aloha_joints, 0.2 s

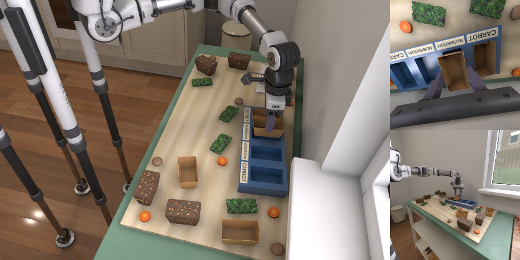R joints -30 94 95 97 87 85 119, 742 -170 904, 1 0 -100, 11 99 0, 52. Torso joints 654. Base. Camera 547 -846 1545, -3 70 -71, 100 4 0
[-0.517, 1.648, 1.656, 1.697, 1.510, 1.476, 2.081, 0.48, 0.654, 0.000, 0.000, 0.000]

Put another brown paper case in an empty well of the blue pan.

[-0.515, 1.636, 1.669, 1.696, 1.523, 1.465, 2.081, 0.46, 0.654, 0.000, 0.000, 0.000]
